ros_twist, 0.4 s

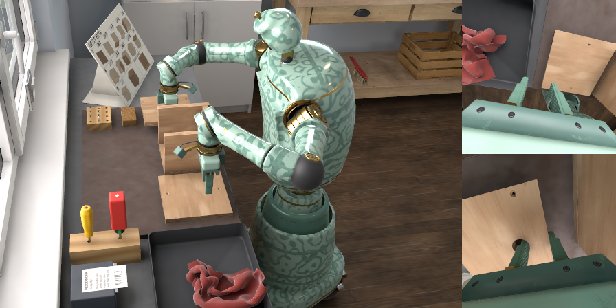R 485 -180 71, 1 1 -100, -6 100 1, 37. L 419 343 186, 0 0 -100, 0 -100 0, 44. Base. Camera 623 1566 1215, -17 -79 -59, -98 17 6

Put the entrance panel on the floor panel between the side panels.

right_twist: {linear: {x: -0.004, y: 0.006, z: 0.183}, angular: {x: 0.01, y: 0.00, z: -0.02}}
right_gripper: {position: 0.001}
left_twist: {linear: {x: 0.000, y: 0.000, z: 0.000}, angular: {x: 0.00, y: 0.00, z: 0.00}}
left_gripper: {position: 0.044}
cmd_vel: {linear: {x: 0.000, y: 0.000}, angular: {z: 0.000}}
